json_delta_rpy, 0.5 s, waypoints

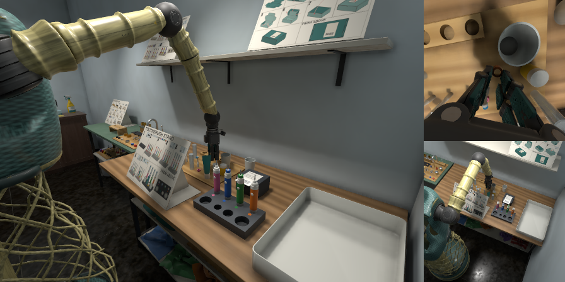R 808 -267 883, 2 0 -100, -53 -85 0, 19. Base. Camera 7 -945 1335, 72 62 -32, 65 -76 -2

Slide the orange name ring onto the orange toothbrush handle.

{"arm": {"position": {"x": -87.0, "y": -158.4, "z": 79.1}, "rotation": {"roll": 0.2, "pitch": 0.5, "yaw": 7.1}, "grip": 0.00}}
